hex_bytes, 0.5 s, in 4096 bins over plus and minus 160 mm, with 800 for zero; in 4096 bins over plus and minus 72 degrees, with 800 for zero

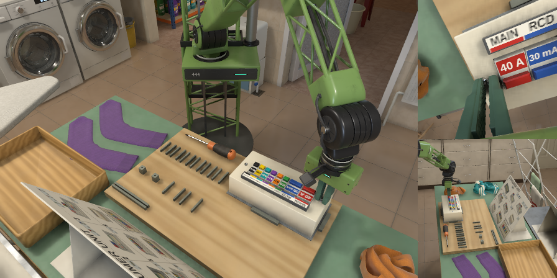R 263 628 476, 0 100 0, -72 0 70, 8. Base. Camera 720, -2 66 75, 100 3 0

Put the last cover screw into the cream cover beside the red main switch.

8127CF8027FA7FDCF3FFC800800800
